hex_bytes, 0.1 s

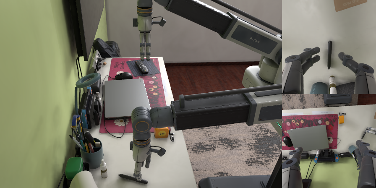R 15 428 968, 0 100 0, 4 0 -100, 126, tips 0 -75 146, 12 74 147, -12 74 147. L 5 753 609, 1 100 0, -31 0 -95, 44, tips 0 32 145, 12 -30 147, -12 -30 147. Camera 820, 0 56 83, 100 0 0

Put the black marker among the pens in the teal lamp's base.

8008008008008008000008008008008008008008008008007F6812873800800800B8E8007F380080080D80080080D800
